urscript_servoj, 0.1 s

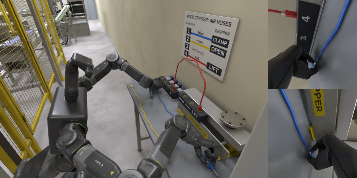R joints 114 57 -93 99 -139 86 -152, 629 -421 862, 1 -67 -74, 100 0 1, 0, tips 15 37 123, 16 60 124, 6 44 64, -10 42 57, -22 41 52. L joints 129 25 -113 95 58 -93 54, 631 209 864, 1 67 -74, -100 1 -1, 2, tips 15 -36 125, 15 -63 127, 6 -44 74, -10 -40 66, -21 -40 59. Torso joints 115. Base. Camera 265 -715 1498, 18 83 -53, 96 -26 -7
servoj([1.9948, 0.9940, -1.6257, 1.7248, -2.4243, 1.5047, -2.6607]) # right
rq_move(254) # right
set_thumb([0.015, 0.037, 0.123]) # right
set_index([0.016, 0.060, 0.124]) # right
set_middle([0.006, 0.044, 0.064]) # right
set_ring([-0.010, 0.042, 0.057]) # right
set_little([-0.022, 0.041, 0.052]) # right
servoj([2.2516, 0.4441, -1.9750, 1.6636, 1.0114, -1.6198, 0.9397]) # left
rq_move(249) # left
set_thumb([0.015, -0.036, 0.125]) # left
set_index([0.015, -0.063, 0.127]) # left
set_middle([0.006, -0.044, 0.074]) # left
set_ring([-0.010, -0.040, 0.066]) # left
set_little([-0.021, -0.040, 0.059]) # left
set_torso([0.115])
set_base([0.000, 0.000, 0.0000])

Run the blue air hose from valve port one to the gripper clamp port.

servoj([1.9956, 0.9942, -1.6259, 1.7237, -2.4203, 1.5061, -2.6632]) # right
rq_move(255) # right
set_thumb([0.019, 0.061, 0.112]) # right
set_index([0.021, 0.035, 0.113]) # right
set_middle([0.006, 0.044, 0.063]) # right
set_little([-0.022, 0.042, 0.051]) # right
servoj([2.2484, 0.4463, -1.9768, 1.6641, 1.0194, -1.6196, 0.9372]) # left
rq_move(255) # left
set_thumb([0.018, -0.063, 0.112]) # left
set_index([0.021, -0.030, 0.112]) # left
set_middle([0.006, -0.044, 0.071]) # left
set_ring([-0.010, -0.040, 0.064]) # left
set_little([-0.021, -0.040, 0.056]) # left
set_base([0.000, 0.000, 0.0004])
